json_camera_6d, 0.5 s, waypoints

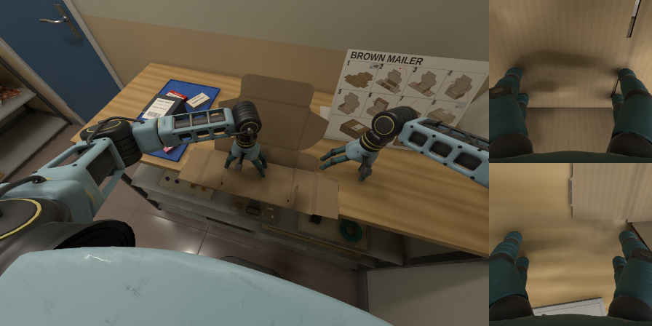R 334 17 630, -10 52 85, -96 -28 6, 112, tips 19 -66 131, 19 66 131, -19 66 131, -19 -66 131. L 4 9 650, 0 54 84, -96 -23 15, 112, tips 18 66 132, 19 -66 132, -19 -65 131, -19 66 131. Base. Head 17 57. Camera 1426, 0 -54 -84
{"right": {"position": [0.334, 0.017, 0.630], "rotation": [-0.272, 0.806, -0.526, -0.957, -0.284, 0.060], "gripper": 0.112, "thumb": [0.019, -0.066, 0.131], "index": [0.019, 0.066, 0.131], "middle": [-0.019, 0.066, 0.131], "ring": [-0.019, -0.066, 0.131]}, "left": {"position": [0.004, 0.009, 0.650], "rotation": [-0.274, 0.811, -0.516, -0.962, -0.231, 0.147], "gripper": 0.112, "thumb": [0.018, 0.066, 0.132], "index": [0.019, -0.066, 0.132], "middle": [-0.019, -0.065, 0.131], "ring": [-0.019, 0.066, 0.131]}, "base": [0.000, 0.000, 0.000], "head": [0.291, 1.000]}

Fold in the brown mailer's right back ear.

{"right": {"position": [0.291, 0.008, 0.634], "rotation": [-0.273, 0.809, -0.521, -0.956, -0.290, 0.051], "gripper": 0.112, "thumb": [0.019, -0.066, 0.131], "index": [0.019, 0.066, 0.131], "middle": [-0.019, 0.067, 0.131], "ring": [-0.019, -0.066, 0.131]}, "left": {"position": [0.003, 0.017, 0.661], "rotation": [-0.281, 0.808, -0.518, -0.960, -0.236, 0.153], "gripper": 0.100, "thumb": [0.018, 0.058, 0.134], "index": [0.019, -0.057, 0.135], "middle": [-0.019, -0.061, 0.132], "ring": [-0.019, 0.058, 0.134]}, "base": [0.000, 0.000, 0.000], "head": [0.290, 1.000]}
